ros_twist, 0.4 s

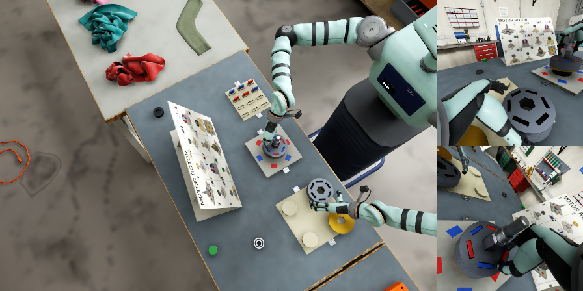R 571 -126 90, 2 -1 -100, 86 51 1, 15, tips 13 19 104, 12 57 106, 5 37 53. L 499 179 48, -11 -63 -77, -98 17 0, 81, tips 13 19 99, 18 -98 99, 3 -98 100. Base. Camera 930 186 1279, -14 -31 -94, -86 50 -4

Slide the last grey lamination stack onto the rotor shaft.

right_twist: {linear: {x: -0.004, y: 0.011, z: 0.072}, angular: {x: 0.13, y: 0.03, z: -0.12}}
right_gripper: {position: 0.034}
right_thumb: {thumb_x: 0.000, thumb_y: -0.033, thumb_z: 0.000}
right_index: {index_x: 0.000, index_y: 0.035, index_z: -0.002}
right_middle: {middle_x: 0.000, middle_y: -0.002, middle_z: 0.015}
left_twist: {linear: {x: 0.000, y: 0.000, z: 0.000}, angular: {x: 0.00, y: 0.00, z: 0.00}}
left_gripper: {position: 0.081}
left_thumb: {thumb_x: 0.000, thumb_y: 0.000, thumb_z: 0.000}
left_index: {index_x: 0.000, index_y: 0.000, index_z: 0.000}
left_middle: {middle_x: 0.000, middle_y: 0.000, middle_z: 0.000}
cmd_vel: {linear: {x: 0.000, y: 0.000}, angular: {z: 0.000}}
